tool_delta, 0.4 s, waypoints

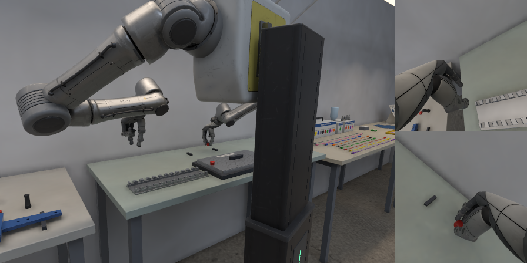R 72 342 1449, 1 100 0, -65 1 76, 14, tips 16 34 134, 26 63 135, 6 64 135, -11 47 60. L -246 224 942, 0 100 0, 78 0 -63, 20, tips 15 -26 134, 17 -76 136, 7 -47 80, -11 -43 71. Base. Camera 1261, 0 18 98, 100 -2 0

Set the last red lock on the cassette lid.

R484464480500500500486t500513496i499494498m500493497r500499500 L500500500500500500499t500500500i500500499m500500500r500500499 B500500500
